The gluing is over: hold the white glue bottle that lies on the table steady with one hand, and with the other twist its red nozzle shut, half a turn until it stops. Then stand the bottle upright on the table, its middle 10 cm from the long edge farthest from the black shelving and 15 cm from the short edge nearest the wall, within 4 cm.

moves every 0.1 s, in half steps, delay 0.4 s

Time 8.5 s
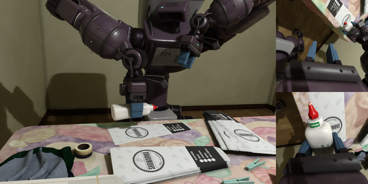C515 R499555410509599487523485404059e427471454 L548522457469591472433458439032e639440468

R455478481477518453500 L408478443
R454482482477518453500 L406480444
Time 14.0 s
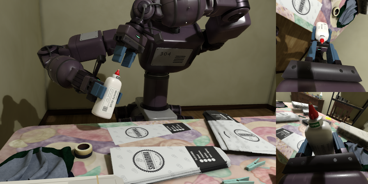C515 R482542403566507425434457438059e397526502 L489519412467590471434456439032e585465449

hold
hold
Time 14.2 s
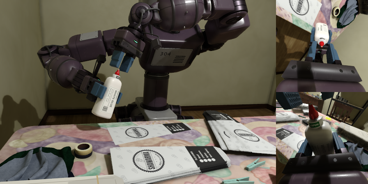C515 R482542403566507425434457438059e397525502 L487523411467590471434456439032e584468449

hold
L500500500500500500477
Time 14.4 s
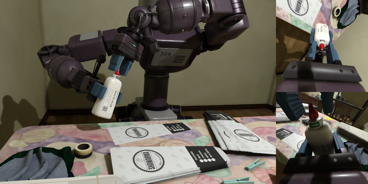C515 R482542403566507425434457438059e397525502 L487525410467590471434456439032e583469449

L500500500
hold
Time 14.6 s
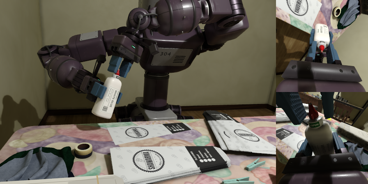C515 R482542403566507425434457438059e397526502 L486525410467590471434456439032e583469449

hold
hold
hold
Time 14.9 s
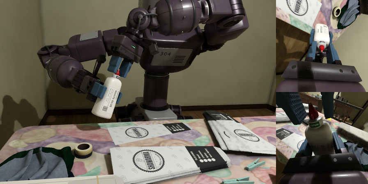C515 R482542403566507425434457438059e397526502 L486526410467590471434456439032e583469448

hold
hold
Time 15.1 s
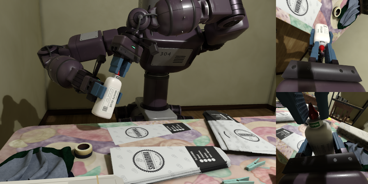C515 R482542403566507425434457438059e397526502 L486526410467590471434456439014e583469448

L500500500491524491500e498498501
L500500500480552484500
L500500500470578475500e502502499
L500498500466594471500
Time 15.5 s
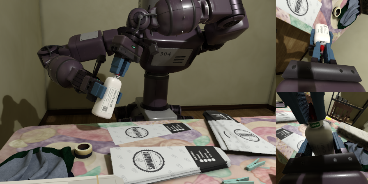C515 R482542403566507425434457438058e397525502 L487526410467590471434456439014e583469448

L500498500461604466500e502504499
L500500500459608467500
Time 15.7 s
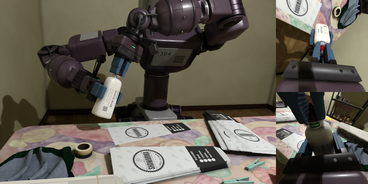C515 R482542403566507425434457438058e397526502 L487526410467590471422457454014e583469448

L499500498459608467500e502504499
L499500498461606466500
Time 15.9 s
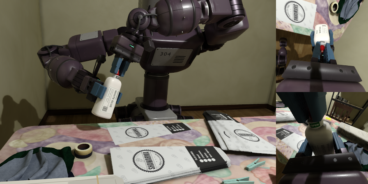C515 R482542403566507425434457438058e397526502 L487526410467590471411460477014e583470448

L497498499461606466500
L498498501461606466500e501506497
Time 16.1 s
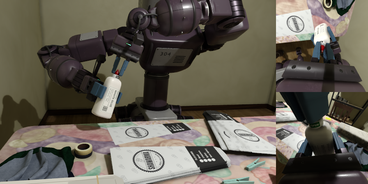C515 R482542403566507425434457438058e397526502 L487526410468590471406471517014e584470448

L500500500459606467500
L500498500459606467500e502500499
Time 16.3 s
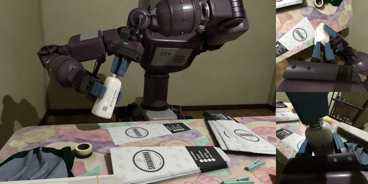C515 R482542402566507425434457438059e397526502 L487526410467590471417487554014e584471448

L500498500459606467500
L500498500461602466500
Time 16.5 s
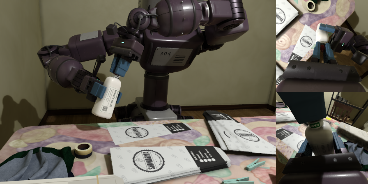C515 R482542403566507425434458438059e397526502 L487526410467590472450509586014e584472448

L500500500466592471500e497502499
L499500498470580475500
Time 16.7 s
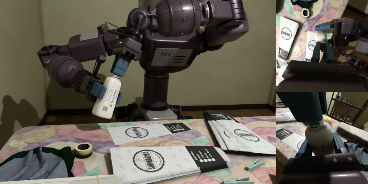C515 R482542403566507425434457438059e397526502 L487526410467590471487525596014e584472447

L500498500475564479500
L500500500480550484500
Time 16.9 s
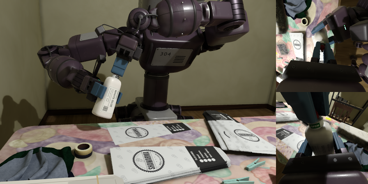C515 R482541403566507425434457438059e397526502 L487525411467590472525537589014e584473447

L500500500484538488500
L500500500489530492500e500496500
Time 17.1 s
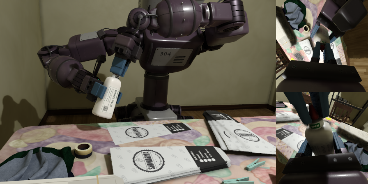C515 R482542402566507425434457438058e397526502 L487526410467590472547541578014e584473447

L501498502493518495500
hold
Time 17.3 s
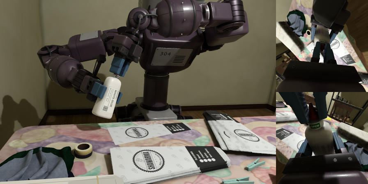C515 R482541403566507425434457438058e397526502 L487525410467590472565543563014e584474447

L500500500
hold
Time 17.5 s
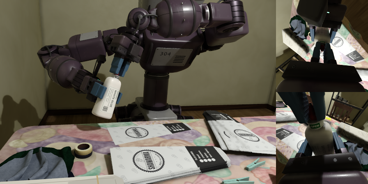C515 R482542403566507425434457438058e397525502 L486526410467590471574543552014e584474447

L500500500500500500522
hold
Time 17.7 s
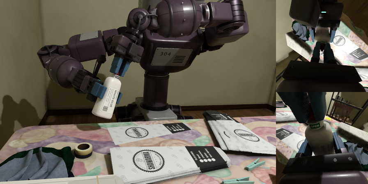C515 R482542403566507425434457438058e397525502 L487525410467590471577543547014e584473447

hold
hold
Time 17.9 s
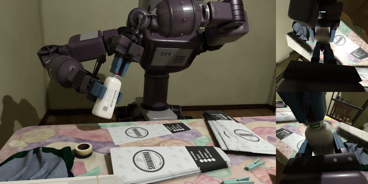C515 R482542403566507425434457438058e397525502 L487526410467590471577543547014e584473447

hold
hold
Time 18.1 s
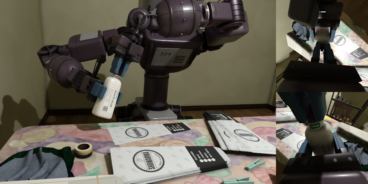C515 R482542403566507425434457438058e397525502 L487525410467590471577543547019e584473447

L501496502
L509480509
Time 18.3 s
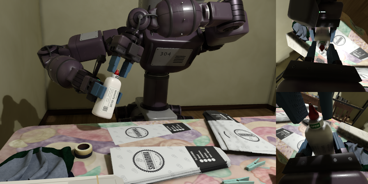C515 R482542403566507425434457438058e397526502 L487526410467590471577543547036e584473447

R497498499502500499500 L519462517
R481498494504500495500 L533446532
R461500487509502491500 L545442546
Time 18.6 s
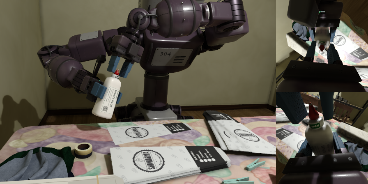C515 R482542403566507425434457438058e397526502 L487525410467590471577543547036e584473447

R437502477515502485500 L557448558e567448509
R423502471521500480500 L563462561e568452511
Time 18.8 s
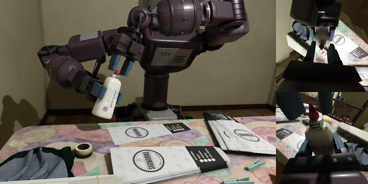C515 R482542402566507425434457438058e397526502 L488522412467590471577543547036e586471447

R414506467523500479500 L559476559e563462511
R412510468523502479500 L551488552e552478508
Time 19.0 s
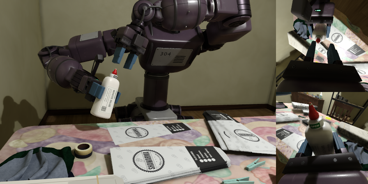C515 R478542401566507425433461437058e397529505 L493516416467590471577544547036e592466448

R414516467521502480500 L538496541e540494503
R420522471521502480500 L525498530e527504499
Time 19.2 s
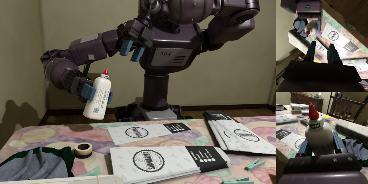C515 R471542399566508426430470435058e399535509 L499511423467590470577544547036e599461449

R436530475516502484500 L512500514e514508497
R455532481512502489500
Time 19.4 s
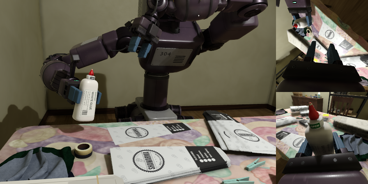C515 R462543395567510426428481433058e400539510 L504510428467590471577544547036e605458450

R475528491 L501500502
R489520497
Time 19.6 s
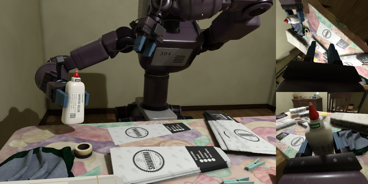C515 R453546393567510426427492432058e401542510 L507510431467590471577544547036e608458450

R497512499500500500500
R500504500
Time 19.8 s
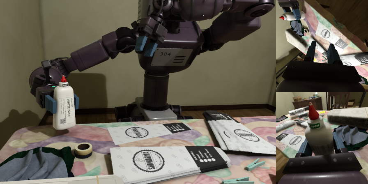C515 R448549391567511427426498432058e402544509 L508510432467590471577544547036e609459450

hold
hold
